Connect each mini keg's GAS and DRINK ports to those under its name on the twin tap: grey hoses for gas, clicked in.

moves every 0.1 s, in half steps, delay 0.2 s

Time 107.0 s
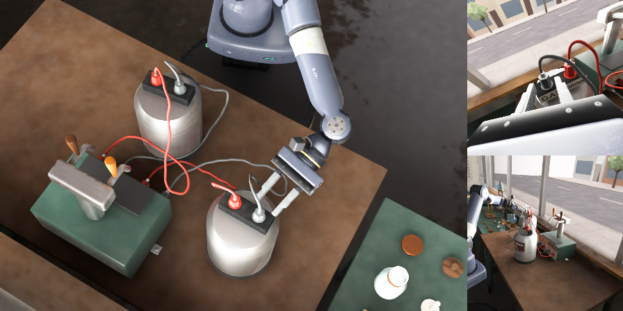C565 R527825370434535433429501570044e539776483

R562454586498502495500
R568452575497496499500
R582460536497484503500
R587474488498470505500
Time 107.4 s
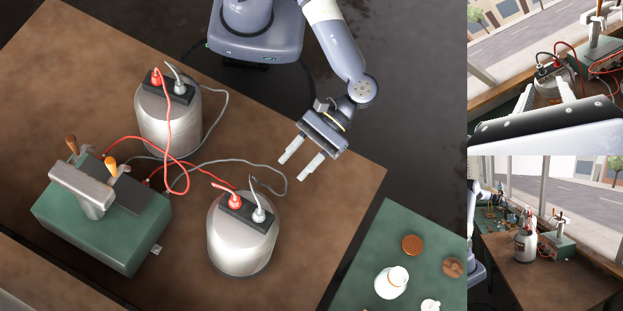C565 R540816388435538434431506572046e542767497

R568500437498464505500
R537520407496466502500
R515526417497474499500
R503518444498484501500
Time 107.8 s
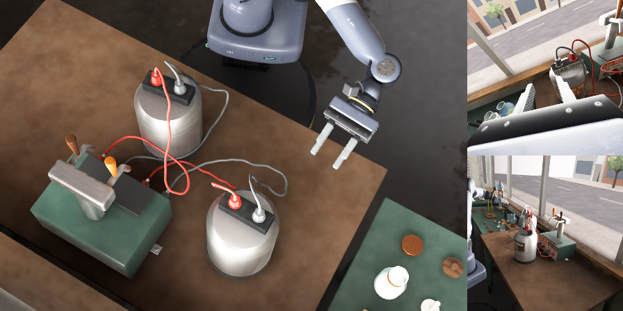C565 R557811387447534423419504558046e546766500

R499508472498492501500
R499502492
hold
hold
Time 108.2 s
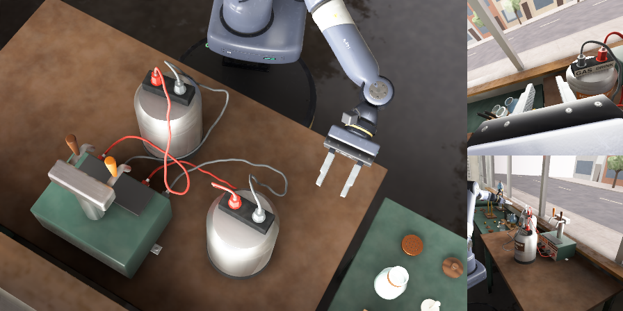C565 R560815373457533416412505547046e546771493

hold
hold
hold
hold
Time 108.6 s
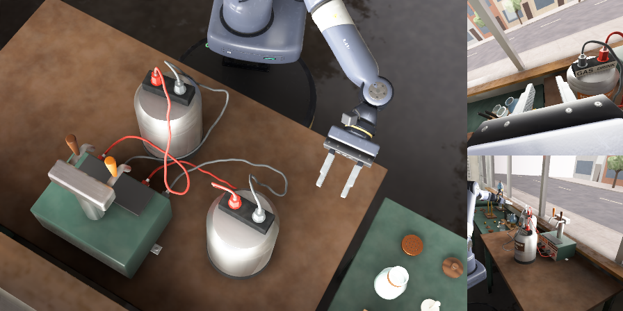C565 R560815373458533416412505546046e546771493

hold
hold
hold
hold
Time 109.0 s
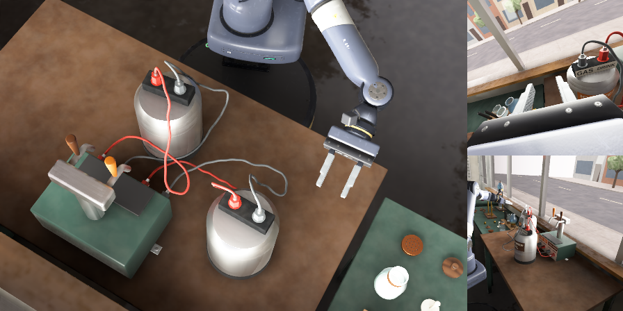C565 R560815373458533416412505546046e546771493

done
